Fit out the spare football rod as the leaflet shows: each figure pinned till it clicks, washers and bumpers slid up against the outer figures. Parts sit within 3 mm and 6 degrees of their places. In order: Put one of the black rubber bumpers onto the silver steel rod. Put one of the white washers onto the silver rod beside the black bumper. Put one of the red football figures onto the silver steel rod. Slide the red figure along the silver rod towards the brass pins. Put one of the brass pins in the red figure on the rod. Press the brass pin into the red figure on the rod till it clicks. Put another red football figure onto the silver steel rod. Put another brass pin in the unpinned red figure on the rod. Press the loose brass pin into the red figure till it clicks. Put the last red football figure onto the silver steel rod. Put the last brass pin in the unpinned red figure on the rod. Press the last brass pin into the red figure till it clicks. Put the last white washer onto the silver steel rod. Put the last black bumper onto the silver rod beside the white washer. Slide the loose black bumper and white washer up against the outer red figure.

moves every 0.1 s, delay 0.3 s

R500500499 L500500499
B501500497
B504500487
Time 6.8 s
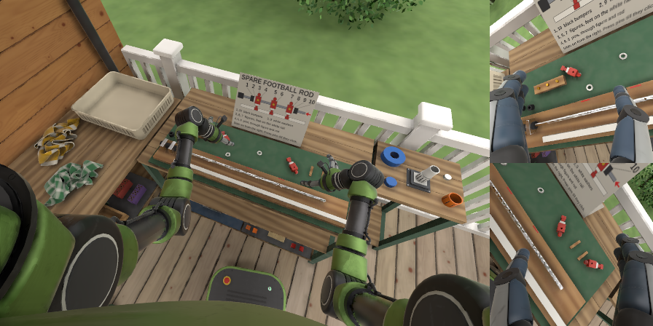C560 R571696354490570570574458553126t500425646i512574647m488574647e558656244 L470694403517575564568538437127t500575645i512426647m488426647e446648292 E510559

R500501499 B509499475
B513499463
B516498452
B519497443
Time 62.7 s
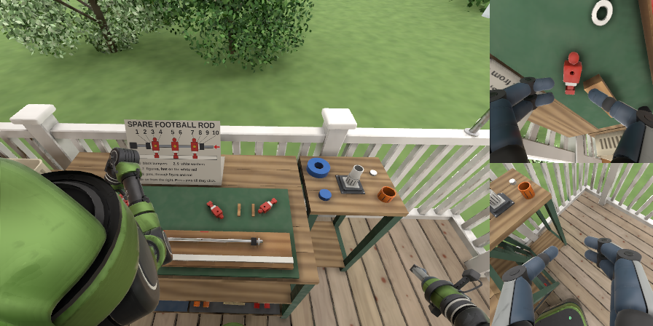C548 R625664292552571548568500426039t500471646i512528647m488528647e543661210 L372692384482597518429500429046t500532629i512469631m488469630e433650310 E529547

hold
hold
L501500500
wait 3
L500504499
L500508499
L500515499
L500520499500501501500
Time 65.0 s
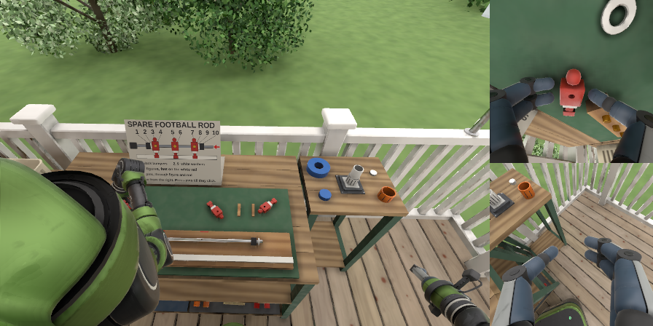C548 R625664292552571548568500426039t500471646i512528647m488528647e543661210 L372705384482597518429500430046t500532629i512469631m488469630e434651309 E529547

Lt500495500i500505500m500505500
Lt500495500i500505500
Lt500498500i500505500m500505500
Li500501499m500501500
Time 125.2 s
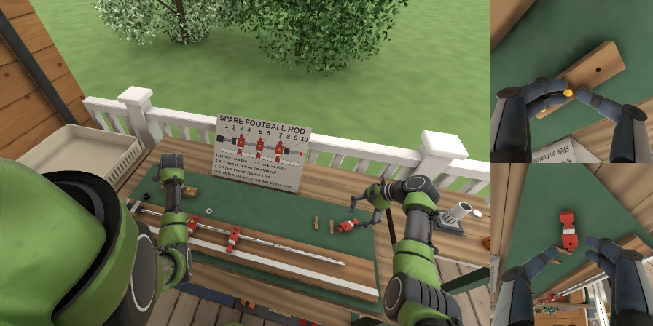C546 R607686356469594485542499409041t500470645i512529646m488529646e589630274 L424698399499600500445499584011t500515630i512487631m488488631e451652300 E529547

Lt500500499i500501499m500501499
Lt500498498i500501498m500503498
Lt500496497i500502498m500505498
Lt500495497i500503498m500505498
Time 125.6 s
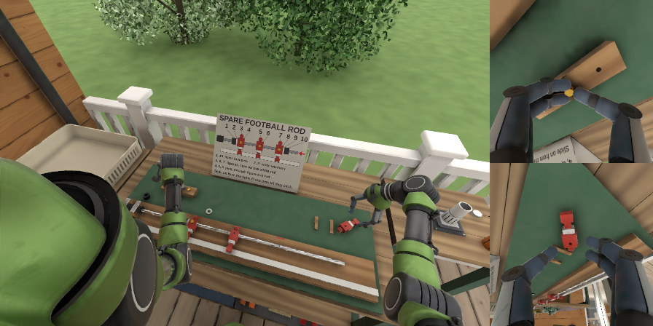C546 R607686356469594485542500409041t500470645i512529646m488529646e589630274 L424698399499600500445499584003t500511630i512492631m488490631e451652300 E529547

hold
Li500503498
hold
hold
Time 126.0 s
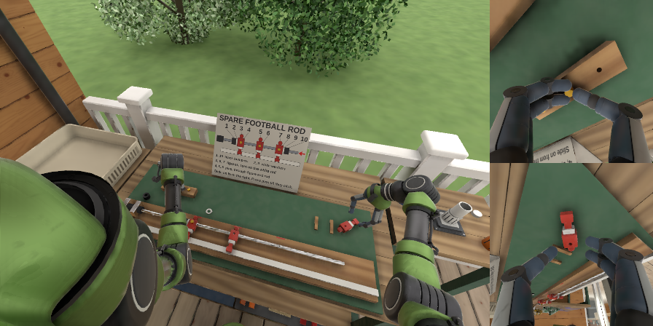C546 R607686356469594485542499409041t500470645i512529646m488529646e589630274 L424699399499600500445500584001t500510628i512492630m488491630e451652300 E529547

hold
L500500499
L500498499
L500495499
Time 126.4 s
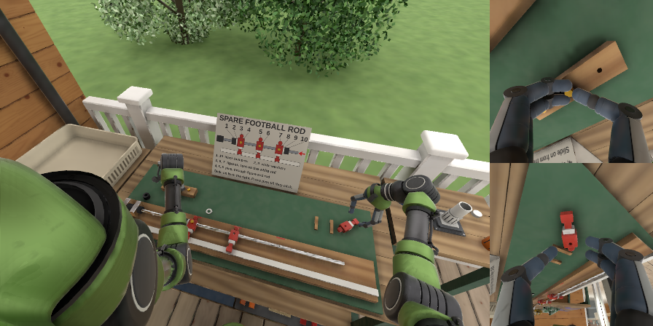C546 R607686356469594485542499409041t500470645i512529646m488529646e589630274 L424699399499600500445500584001t500510628i512492630m488492630e451652300 E529547

L500492499
L500488499
L500485499
L501479499
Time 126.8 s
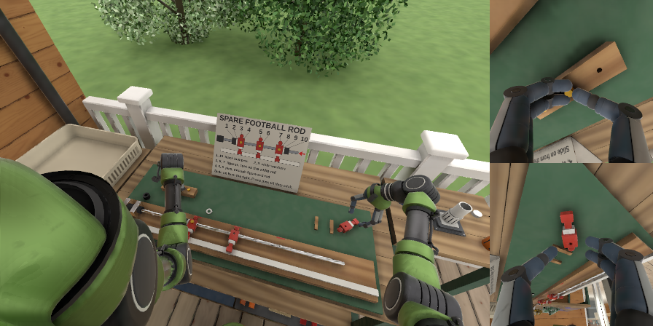C547 R606692353469594485541499409041t500470645i512529646m488529646e586637271 L423704398499600500446500584001t500510628i512492630m488492630e449659299 E529547

L503475496
L512472489499501499500
L522473480
L535479468498501499500
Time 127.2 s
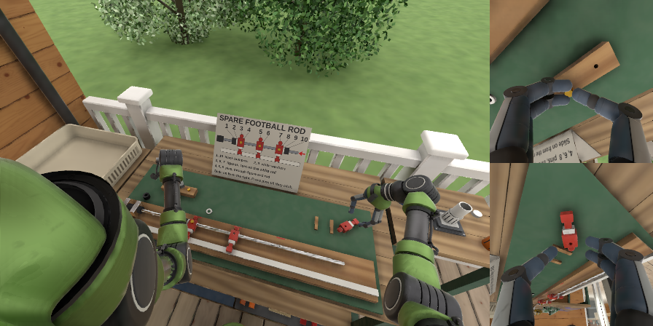C547 R606692353469594485541499409041t500470645i512529646m488529646e586637271 L424698398499600500446500584001t500510628i512492629m488492630e449659299 E529547

L545485459497501499500
L552492453
L556497451
L556500449498499500500
